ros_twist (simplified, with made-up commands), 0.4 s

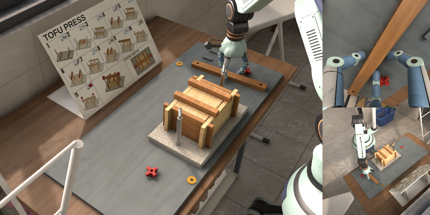R 398 -263 31, 0 0 -100, 9 -100 0, 54, tips 0 -36 147, 30 17 146, -30 17 146. Base. Camera -28 767 848, 43 -60 -68, -81 -59 1

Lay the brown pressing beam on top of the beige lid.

twist: {linear: {x: 0.001, y: 0.000, z: -0.002}, angular: {x: 0.00, y: 0.00, z: 0.00}}
gripper: {position: 0.037}
thumb: {thumb_x: 0.000, thumb_y: 0.023, thumb_z: 0.000}
index: {index_x: -0.018, index_y: -0.010, index_z: 0.000}
middle: {middle_x: 0.018, middle_y: -0.010, middle_z: 0.000}
cmd_vel: {linear: {x: 0.000, y: 0.000}, angular: {z: 0.000}}
